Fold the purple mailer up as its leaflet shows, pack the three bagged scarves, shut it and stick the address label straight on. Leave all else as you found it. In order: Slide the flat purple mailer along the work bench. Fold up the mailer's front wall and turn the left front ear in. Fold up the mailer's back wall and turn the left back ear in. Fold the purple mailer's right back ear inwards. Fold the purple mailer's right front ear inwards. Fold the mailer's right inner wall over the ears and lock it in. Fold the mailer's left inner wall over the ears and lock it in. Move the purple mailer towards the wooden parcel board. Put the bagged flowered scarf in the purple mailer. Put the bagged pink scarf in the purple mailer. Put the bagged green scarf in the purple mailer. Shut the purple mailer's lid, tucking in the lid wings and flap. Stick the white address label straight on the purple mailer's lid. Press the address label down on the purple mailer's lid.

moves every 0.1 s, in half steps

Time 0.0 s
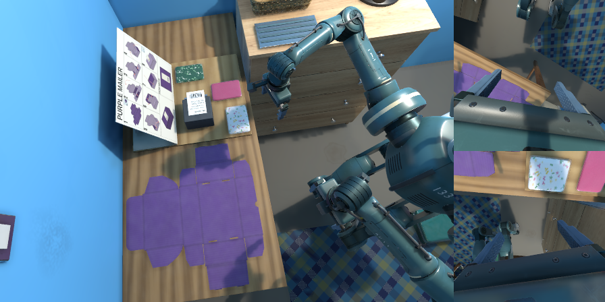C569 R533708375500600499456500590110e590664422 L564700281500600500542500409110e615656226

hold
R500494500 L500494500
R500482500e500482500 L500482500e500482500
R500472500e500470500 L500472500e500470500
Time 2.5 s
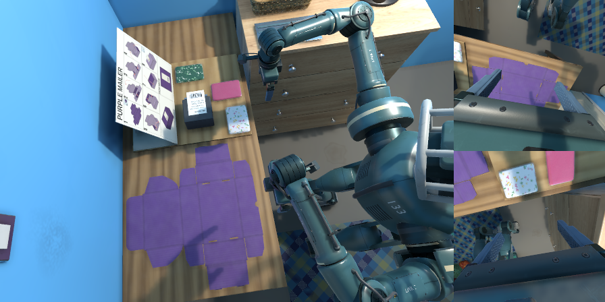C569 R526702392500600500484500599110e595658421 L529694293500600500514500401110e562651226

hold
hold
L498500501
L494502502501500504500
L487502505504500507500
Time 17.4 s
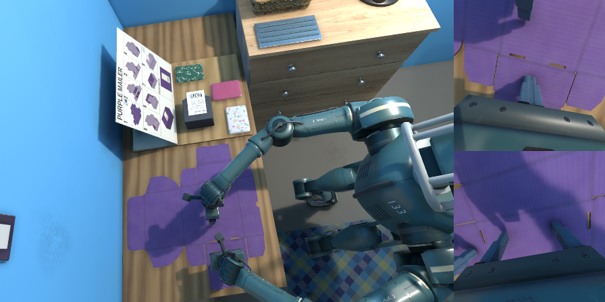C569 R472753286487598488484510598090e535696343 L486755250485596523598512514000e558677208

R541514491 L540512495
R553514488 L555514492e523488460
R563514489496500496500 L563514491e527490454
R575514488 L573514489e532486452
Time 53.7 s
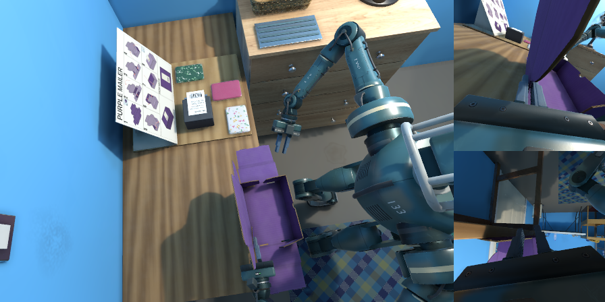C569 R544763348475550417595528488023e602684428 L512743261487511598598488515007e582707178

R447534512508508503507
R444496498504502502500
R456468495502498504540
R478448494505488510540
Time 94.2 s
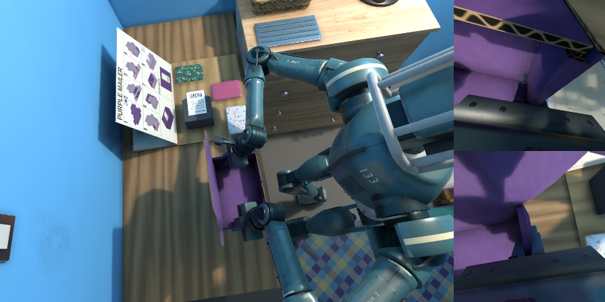C569 R483725327450586491483500599009e521684405 L493726271451587492516500401009e542651206

B532474500
B524481500
B515488500
hold
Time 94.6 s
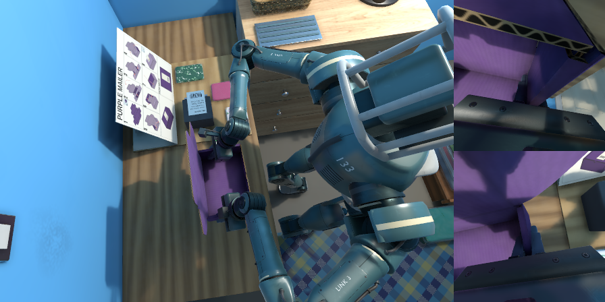C569 R473725333450586491483500599009e509684412 L482726277451587492516500401009e529651213

hold
hold
hold
hold
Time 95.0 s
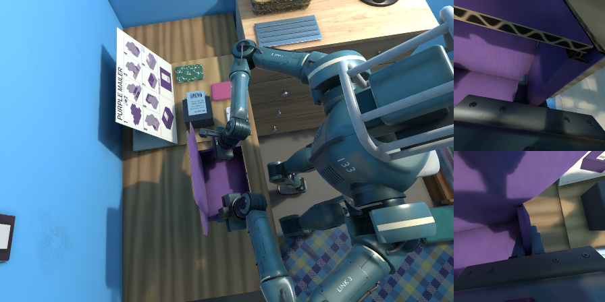C569 R473725333450586491483500599009e509684412 L483726276451587492516500401009e530651213

hold
R500500500500500500500 L500500500500500500500
R500508502 L500508500
R500516502 L500516502
R502528504 L500530504
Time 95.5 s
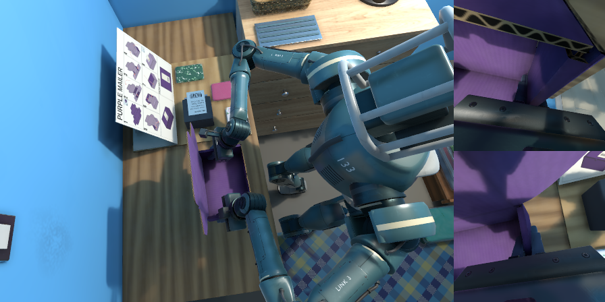C569 R473727333450586491483500599009e509684413 L483728276451587492516500401009e529652214

R502542506500502500500 L500542506500502500500
R501552508 L500552506500502500500
R501556510500502500500 L499558508500502500500
R501558510 L502560506
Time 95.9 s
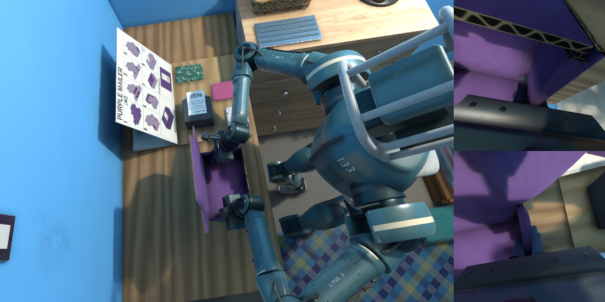C569 R474737335450586492485501599009e512689414 L483738278451587493514500401009e526658216

R503554508502504502500 L502554506500502500500
R501544508 L500544504
R500534506 L500534502500502500500
R500526506500502500500 L502526500
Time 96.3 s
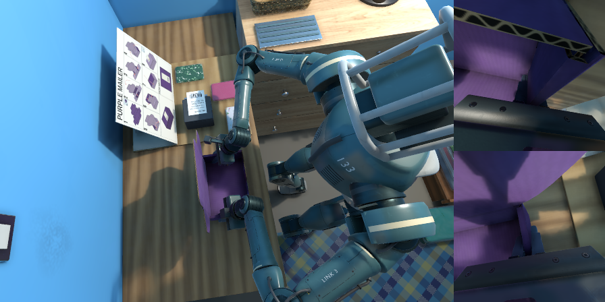C569 R474746336450586493486500599009e514693414 L483747279450587493513500401009e525665218

R500520504 L502520500
R500518504 L502518500
R498516502502502500523 L500516498500502498523
hold
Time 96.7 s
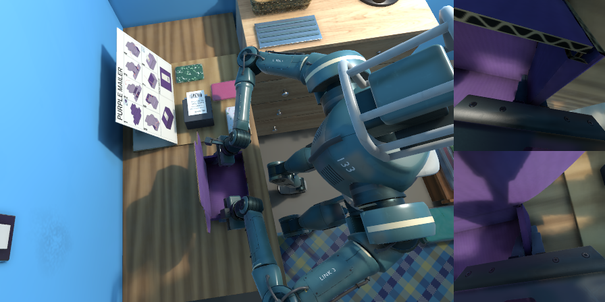C569 R474751336450586493487500599014e514694414 L483752279451587494513500401011e525668219

R500502500500500502500 L500502498500500500500
hold
R500496500 L502498498
R506478500 L506480500
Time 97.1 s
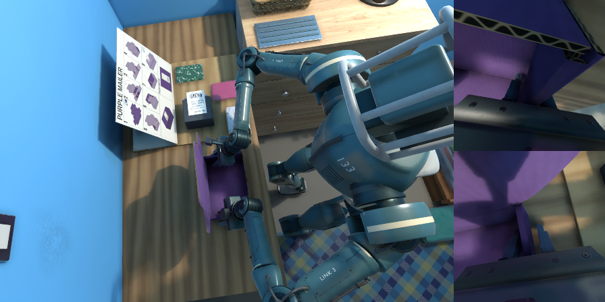C569 R474751336449586493487500599032e514694414 L483752279451587494513500401032e525667218

R512456501 L512458501
R522442502500500496500 L522440504500500498500
R532438502501500492500 L532434504500500494500
R548428506501502488500 L546428507501500488500e511444487
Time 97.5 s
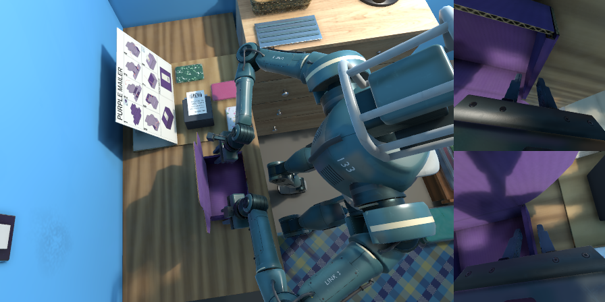C569 R479740337452587493486500599032e513690415 L487741280453588494513500401032e526661216

R560424509501504484540 L558424506503498484538
R555434518498514480540 L554432500511492481500
R544450529496524480540 L543448491520486477500
R527470534493530481540 L527464484526482478500
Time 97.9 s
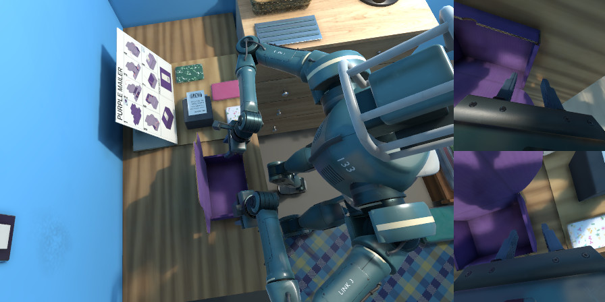C569 R489727340461592495493502600050e513684418 L497728280463593498517504401049e532652210

R515484537491534485540 L517476481525480482500
R507492537489534487540 L510482479525480484500
R503496536491534487538 L506484478527480484500
R503498536491534489500 L504488478527478482500
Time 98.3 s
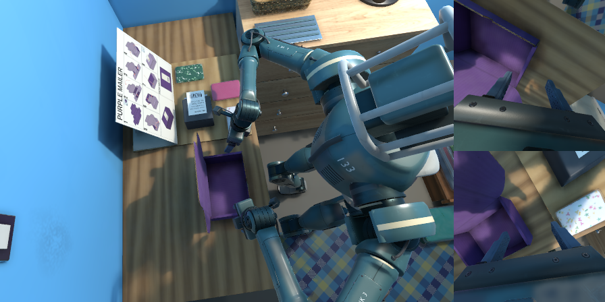C569 R492724349472596497521509597090e517682424 L501722275477596514534521408070e542653200

R503498536491536489500 L504490478527478484500
R503498536491536489500 L504490478525480484500
R505498537491534489500 L504488478525480484500
R505498537493534489500 L502488480527478484500
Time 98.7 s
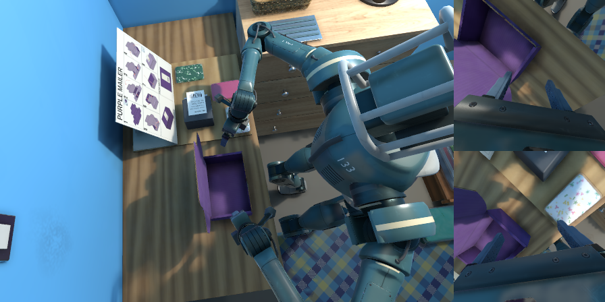C569 R493723357479598497547513587110e523681430 L502720270485594529551533421070e552656193

R507498537493534489500 L502488480527478484500
R507498535493536489500 L500488478525480484500
R507498535493536489500 L500488478525480484500
R509500535495534490500 L498488480527480484500
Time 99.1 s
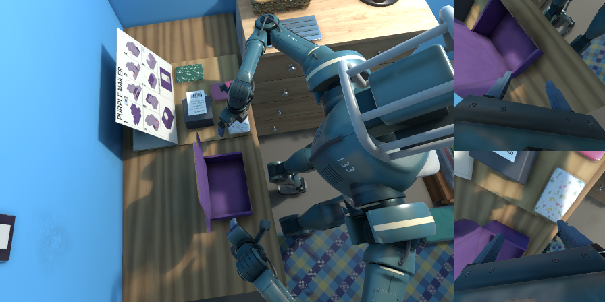C569 R495723364486599496569513571110e529679436 L502717266490588546567540437070e561659188

R511500537495534490500 L494488479527480484500
R511500535495536490500 L489488481525480482500
R511498535495536490500 L487488483525480482500
R511498535497536490500 L481488483527480482500
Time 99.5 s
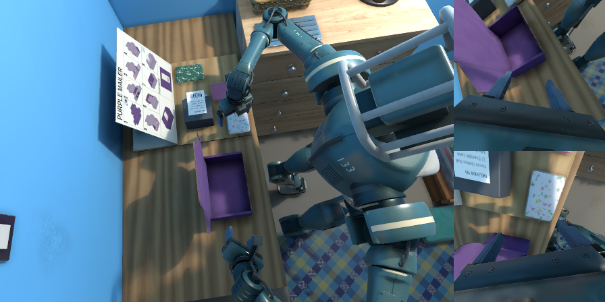C569 R497723372492600495586509550110e536675441 L500715262493579561580541456070e566662186

R511500535497536490500 L475490484527482482500
R511504535495534492500 L469492486525482482500
R511508537495534492500 L463492489525482482500
R511526539497534492500 L455492491528484480500e471506510
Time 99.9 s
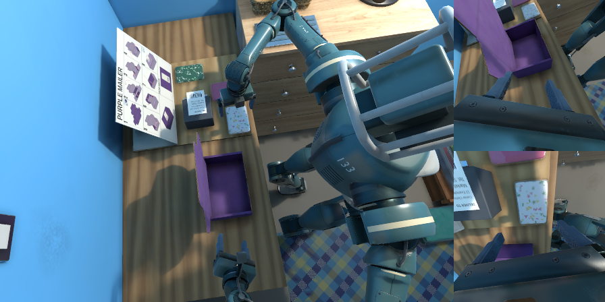C569 R500723379497600493597504526110e544672445 L493712259493566575590536476070e565665187

R509548539497528492500 L446494492528484480500
R504560530498516494500 L438494491526484480500
R500558520 L438496493526486478500
R499536508 L438496493528486478500
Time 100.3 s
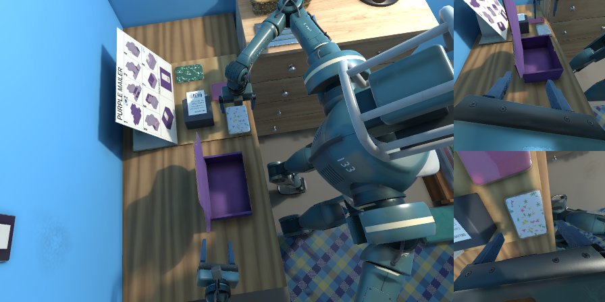C569 R501735386501600491599500512110e549671447 L481711257494551586597524493070e556668191

L438496493528484480500
R500500500 L438494491526484480500
L438494491526484480500
L444494492523486482500
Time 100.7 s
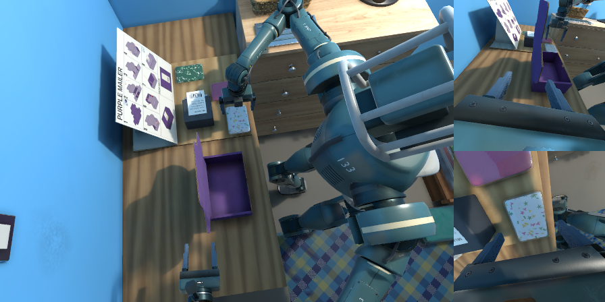C569 R501736386501600491599500512110e549671447 L468710255491534594599508507070e546673197

L454496493519488485500
L474498496511492493500
L492500499
hold
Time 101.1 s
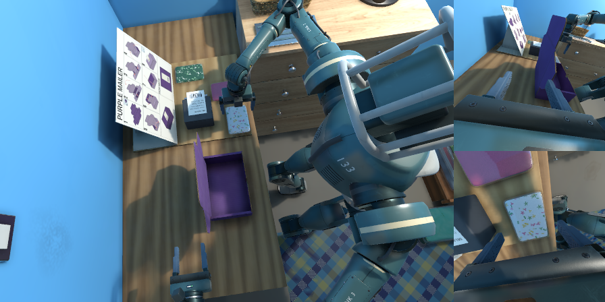C569 R501736386501600491599500512110e549671447 L462709254487526596599500513070e542676201

L500500500500500500500
hold
hold
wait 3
R500498500
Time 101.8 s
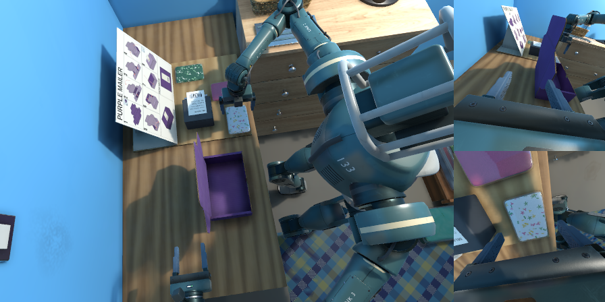C569 R501736386501600491599500512110e549671447 L462709254487526596599500513070e542676201

hold
hold
hold
R500522496
R499542492
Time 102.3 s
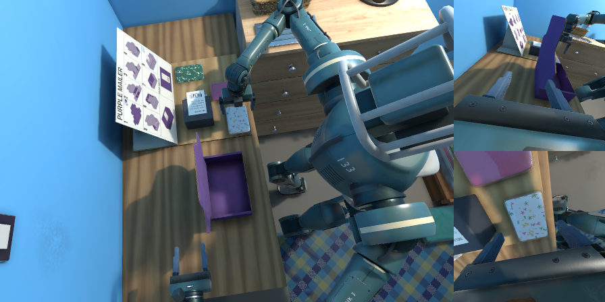C569 R501737386501600491599500512110e549671447 L462709254487526596599500513070e542676201

R497550492
R497546492500498500500
R498538496
R500532498
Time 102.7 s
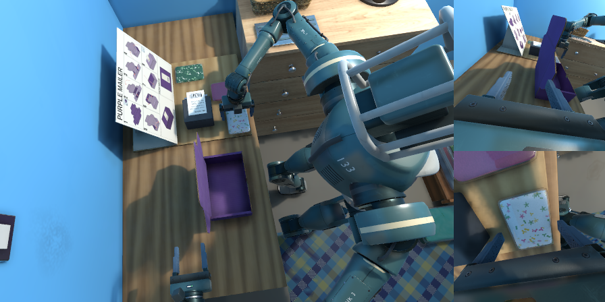C569 R500747384501600491599500513110e546676445 L462709254487526596599500513070e542676201

R502528500
R500524500
R500516498
hold
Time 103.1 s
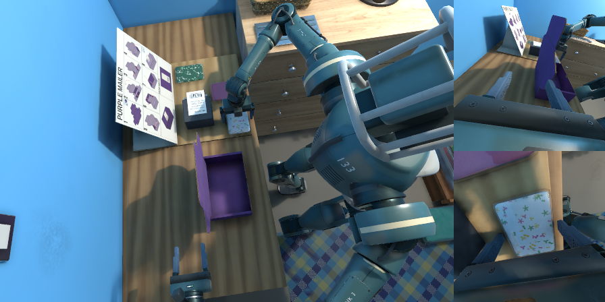C569 R500752384501600491599500513110e546677445 L462709254487526596599500513070e542676201

R500500500
R500498502500500500497
hold
R500500500500500500497
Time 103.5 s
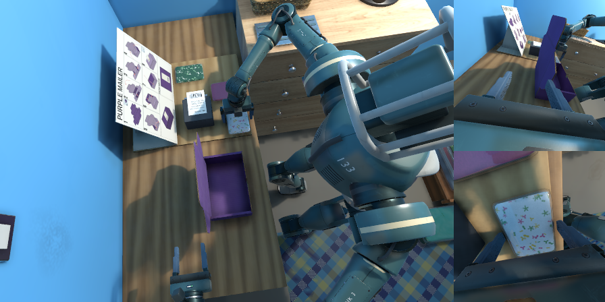C569 R500752384501600491599500513107e546677445 L462709254487526596599500513070e542676201

hold
R500500500500500500497
hold
R500500500500500500497
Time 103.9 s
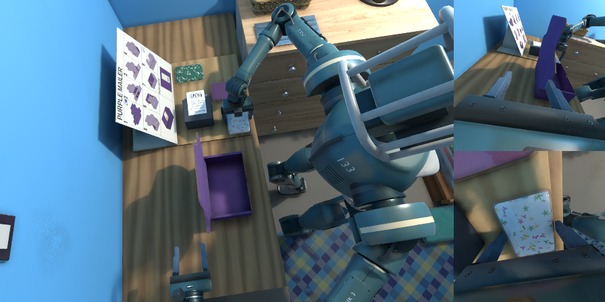C569 R500752384501600491599500513101e546677445 L462709254487526596599500513070e542676201

hold
R500500500500500500497
hold
R500500500500500500497
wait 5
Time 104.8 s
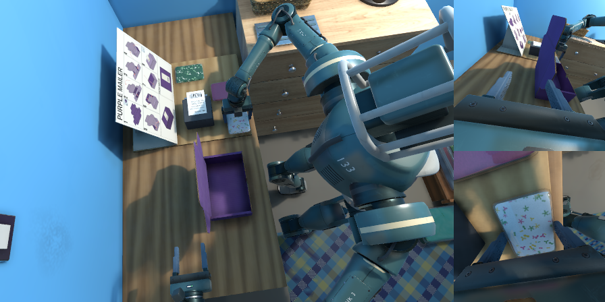C569 R500752384501600491599500513095e546677445 L462709254487526596599500513070e542676201

R500496500
R500474500
R500448500
R500436500
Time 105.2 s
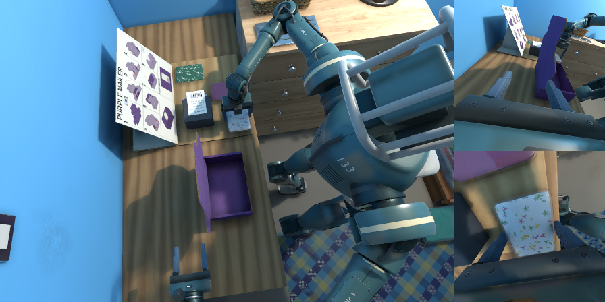C569 R500747384501600491599500513095e546675445 L462709254487526596599500513070e542676201

R500440500
R500462498
hold
hold
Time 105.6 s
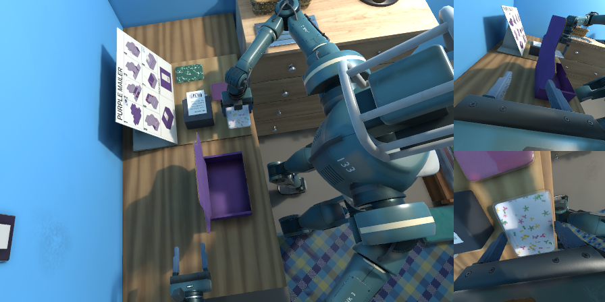C569 R500738384501600491599500513095e547673446 L462709254487526596599500513070e542676201

hold
R500500500
R500496500
R500474498
R499448492
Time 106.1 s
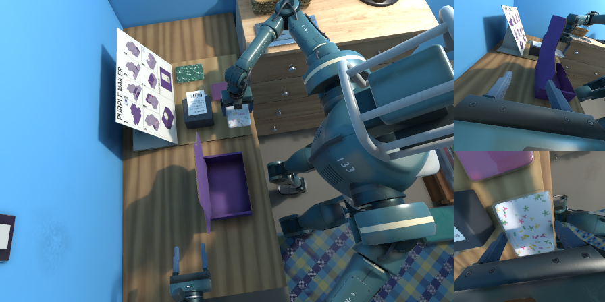C569 R500736384501600491599500513095e547673446 L462709255487526596599500513070e542676201

R496434472
R496436448
R494460423498500502500e436524467
R491486405e418534450
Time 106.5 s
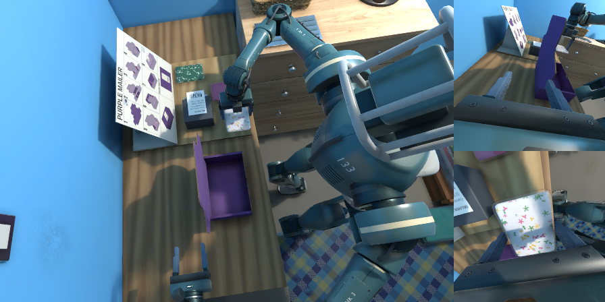C569 R499724371500600491599501513095e539675442 L462709254487526596599500513070e542676201

R488500397e409544433
R488502395500500502500e412542423
R488502397e420534420
R488502397e426528414
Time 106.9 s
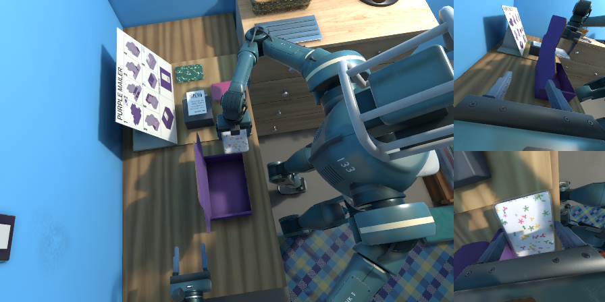C569 R497724352499600491599502513095e520683427 L462709254487526596599500513070e542676201

R486502397
R486504397500500502500
R484504396
R484508400
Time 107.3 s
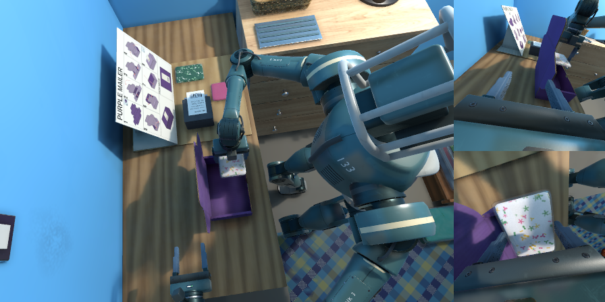C569 R493725327499600491599502513095e507688406 L462709254487526596599500513070e542676201

R483520406498500502500
R484534421
R486558451
R488576479500500502500
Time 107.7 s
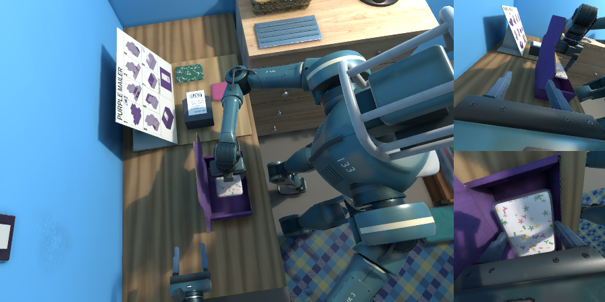C569 R490735312498600491599503513095e503691391 L462709254487526596599500513070e542676201

R490580495 L500500500
R492574499
R496556502
R498540502
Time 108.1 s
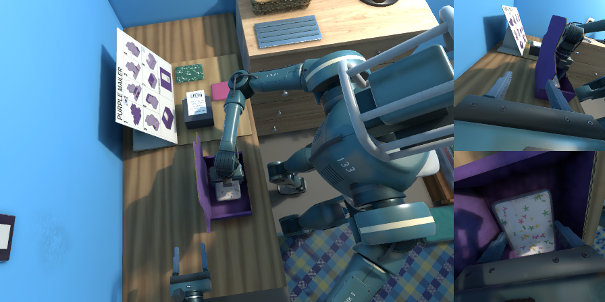C569 R489748312497600491599504513095e505697390 L462709254487526596599500513070e542676201

R500532502
R500528500500500500508
R500516500
hold
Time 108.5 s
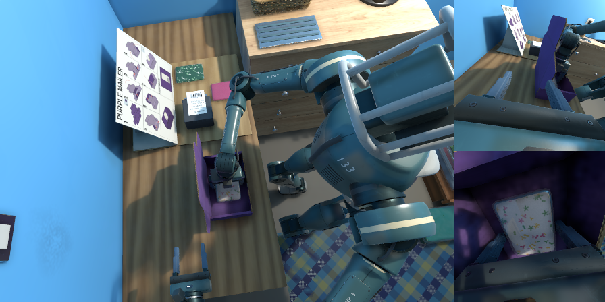C569 R489753312497600491599504513103e507699390 L462709254487526596599500513070e542676201

hold
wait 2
R500496500
R500470500
R500440500
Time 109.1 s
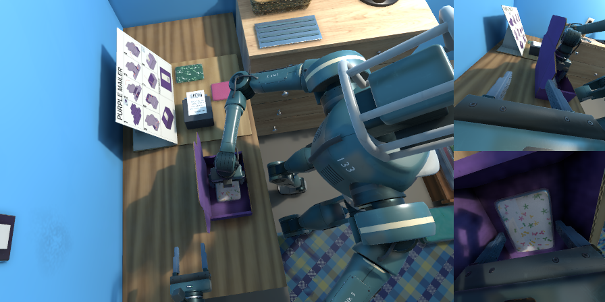C569 R489751312497600491599504513103e506699391 L462709254487526596599500513070e542676201

R500416500
R504406502
R513404511500504500500
R522414526500510500500
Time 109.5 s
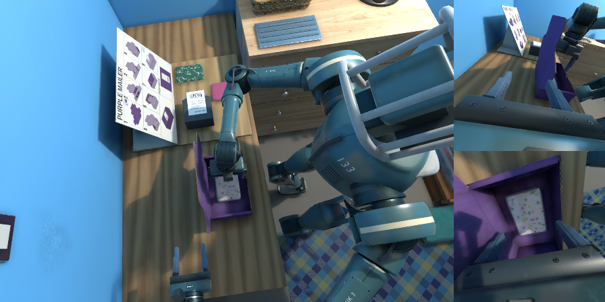C569 R491729314497600491599504511103e503691391 L462709254487526596599500513070e542676201

R522446560500520498500
R517480590498532498500
R514496603498538498500
R514498603500538498507
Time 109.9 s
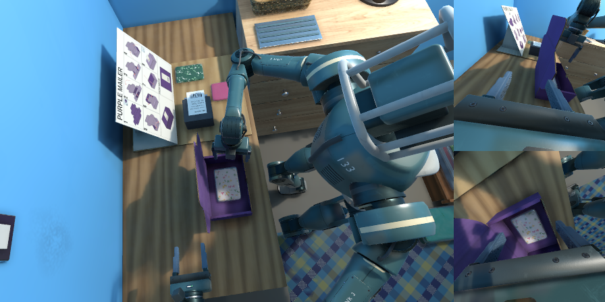C569 R494724333495599490599503488103e508688407 L462709254487526596599500513070e542676201

R510500601500538498500
R505500599500538498500
R497498596500538498500
R493498594500536498500
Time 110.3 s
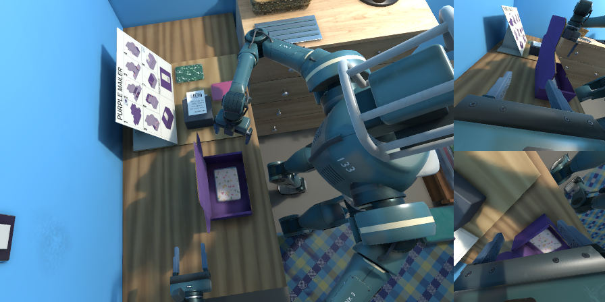C569 R495724351494599491593502463110e520685426 L462709254487526596599500513070e542676201

R491498592500536500500
R489498591500538500500
R489498589500538498500
R487498589500538498500
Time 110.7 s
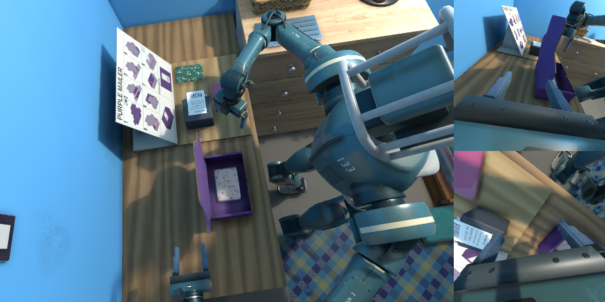C569 R493724373493599493577501436110e534678439 L462709254487526596599500513070e542676201

R487498589500538500500
R487498591500538500500
R487498589500538498500
R487498591500538498500
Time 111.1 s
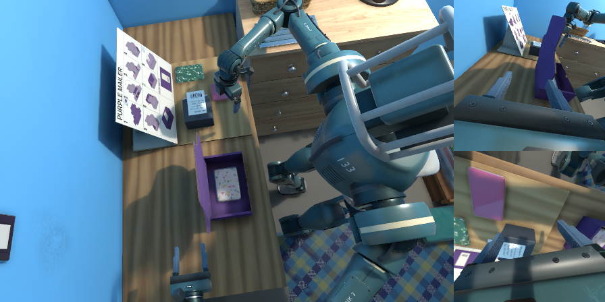C569 R490723392492600495556500417110e547670446 L462709254487526596599500513070e542676201

R487498591500538500500
R487496589500536500500
R489498589500536498500
R489502587500538498500
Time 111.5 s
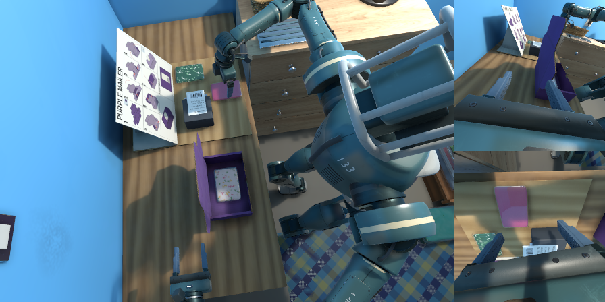C569 R487723412492600496531499405110e557663449 L462709254487526596599500513070e542676201

R492524580502534500500
R499548566502526500500
R505562538500516500500
R507560515
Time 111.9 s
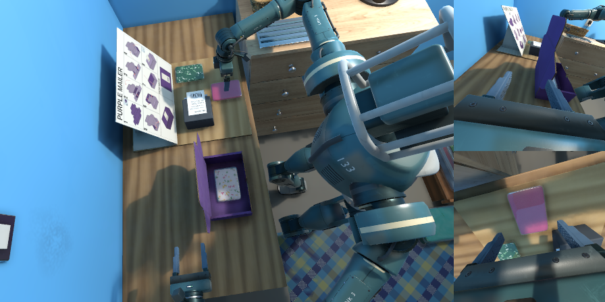C569 R487731423491600498515499401110e560661450 L462709254487526596599500513070e542676201

R506538502
R502514498
hold
hold
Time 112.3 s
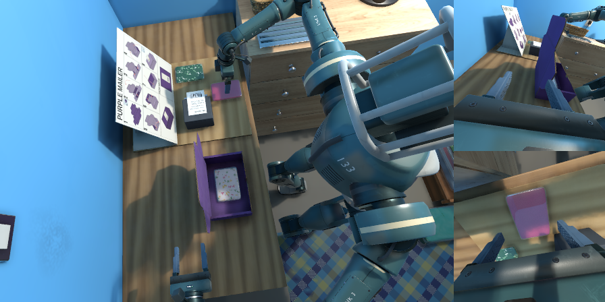C569 R487736423491600498515499401110e560661450 L462709254487526596599500513070e542676201

R502520496
R502542494
R502550494
R500544494
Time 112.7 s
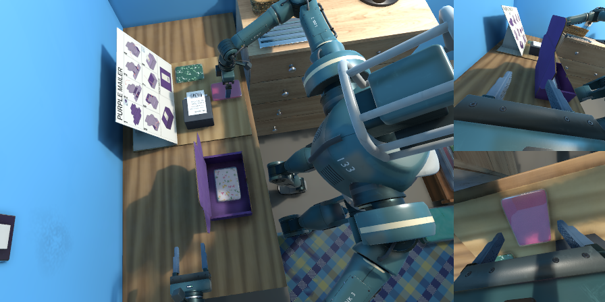C569 R488744422491600498515499401110e558663450 L462709254487526596599500513070e542676201

R502538496
R500530500
R500528500
R500526498
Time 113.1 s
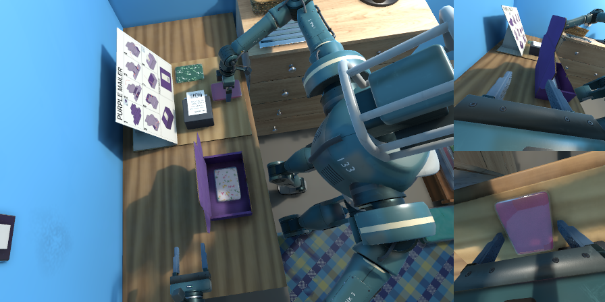C569 R488751421491600498515499401110e556666449 L462709254487526596599500513070e542676201

R500516500
hold
hold
R500500500500500500497
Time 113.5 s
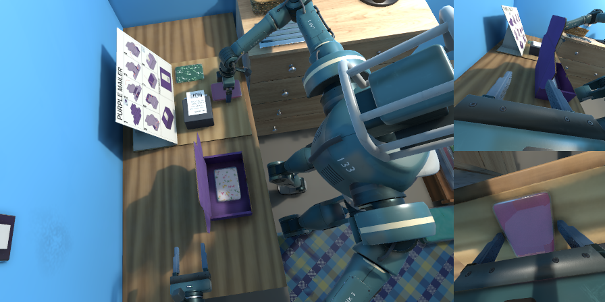C569 R488752422491600498515499401110e556667449 L462709254487526596599500513070e542676201

hold
R500500500500500500497
R500500500500500500497
R500500500500500500497
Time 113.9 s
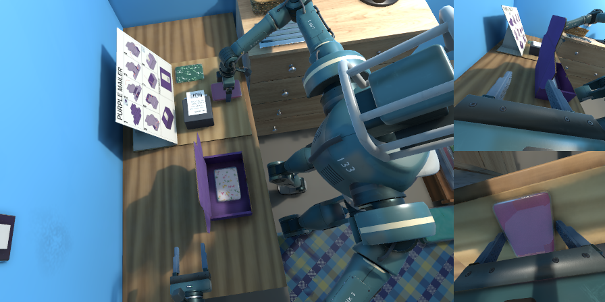C569 R488752422491600498515499401104e556667449 L462709254487526596599500513070e542676201

R500500500500500500497
R500498500500500500497
R500498500500500500497
R500500500500500500497
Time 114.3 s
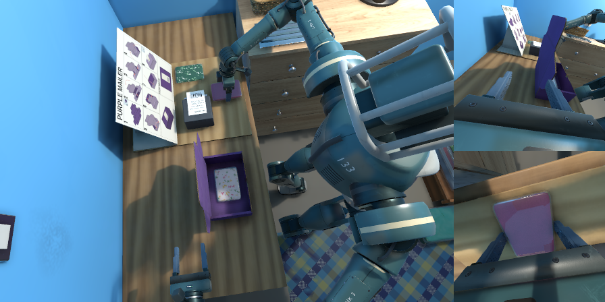C569 R488752422491600498515499401096e556667449 L462709254487526596599500513070e542676201

R500500500500500500497
R500500500500500500497
hold
R500500500500500500497
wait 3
R500496500
R500474500
